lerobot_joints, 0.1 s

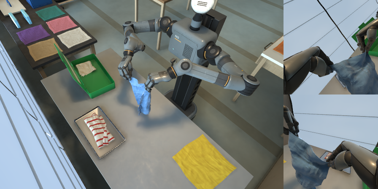R joints 51 61 -42 125 51 -54 78, 584 -24 282, 10 58 -81, 97 11 20, 0, tips 14 44 123, 24 50 125, 6 51 126, -13 48 121. L joints 57 88 -41 133 58 -48 53, 581 146 355, 40 -18 -90, -83 36 -44, 0, tips 12 -44 123, 23 -47 124, 6 -52 127, -13 -48 121. Torso joints 633. Base. Camera 1023 589 1106, -40 -45 -80, -77 64 3
{"right_j1.pos": 50.7, "right_j2.pos": 60.6, "right_j3.pos": -42.0, "right_j4.pos": 125.3, "right_j5.pos": 50.8, "right_j6.pos": -54.1, "right_j7.pos": 77.7, "right_grip.pos": 0, "right_thumb_x.pos": 14.5, "right_thumb_y.pos": 43.8, "right_thumb_z.pos": 123.1, "right_index_x.pos": 23.7, "right_index_y.pos": 49.8, "right_index_z.pos": 124.7, "right_middle_x.pos": 5.6, "right_middle_y.pos": 50.7, "right_middle_z.pos": 126.0, "right_ring_x.pos": -12.6, "right_ring_y.pos": 47.7, "right_ring_z.pos": 121.2, "left_j1.pos": 57.3, "left_j2.pos": 88.0, "left_j3.pos": -41.1, "left_j4.pos": 132.5, "left_j5.pos": 58.0, "left_j6.pos": -47.8, "left_j7.pos": 53.2, "left_grip.pos": 0, "left_thumb_x.pos": 12.2, "left_thumb_y.pos": -43.7, "left_thumb_z.pos": 122.7, "left_index_x.pos": 23.5, "left_index_y.pos": -46.9, "left_index_z.pos": 123.7, "left_middle_x.pos": 5.6, "left_middle_y.pos": -52.1, "left_middle_z.pos": 126.6, "left_ring_x.pos": -12.6, "left_ring_y.pos": -47.7, "left_ring_z.pos": 120.9, "t1.pos": 632.9, "forward.pos": 0.0, "left.pos": 0.0, "turn_left.pos": 0.0}

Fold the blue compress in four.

{"right_j1.pos": 54.3, "right_j2.pos": 61.1, "right_j3.pos": -44.0, "right_j4.pos": 127.4, "right_j5.pos": 46.6, "right_j6.pos": -61.6, "right_j7.pos": 79.5, "right_grip.pos": 0, "right_thumb_x.pos": 23.1, "right_thumb_y.pos": 80.7, "right_thumb_z.pos": 101.5, "right_index_x.pos": 21.8, "right_index_y.pos": 26.4, "right_index_z.pos": 111.9, "right_middle_x.pos": 5.6, "right_middle_y.pos": 37.1, "right_middle_z.pos": 118.0, "right_ring_x.pos": -13.2, "right_ring_y.pos": 47.6, "right_ring_z.pos": 121.2, "left_j1.pos": 57.3, "left_j2.pos": 87.0, "left_j3.pos": -41.8, "left_j4.pos": 133.7, "left_j5.pos": 54.3, "left_j6.pos": -52.3, "left_j7.pos": 58.1, "left_grip.pos": 0, "left_thumb_x.pos": 22.1, "left_thumb_y.pos": -79.6, "left_thumb_z.pos": 102.4, "left_index_x.pos": 21.8, "left_index_y.pos": -26.5, "left_index_z.pos": 112.2, "left_middle_x.pos": 5.6, "left_middle_y.pos": -35.6, "left_middle_z.pos": 117.4, "left_ring_x.pos": -13.1, "left_ring_y.pos": -47.6, "left_ring_z.pos": 120.9, "t1.pos": 632.9, "forward.pos": -0.2, "left.pos": 0.0, "turn_left.pos": 0.0}
